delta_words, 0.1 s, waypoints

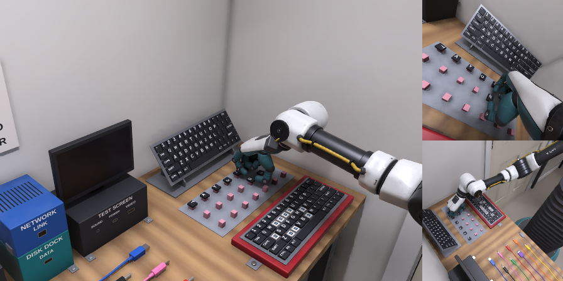R 127 546 781, 0 100 0, -77 0 64, 12, tips 17 27 106, 17 67 108, 6 43 74, -10 40 66, -21 39 59. Base. Camera 1360, 3 49 87, 100 -5 0

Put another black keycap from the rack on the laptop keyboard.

R down 3 near 1 tipaway 0 open 1t500500500i500500500m500500500r500500500l500501499 B500500500
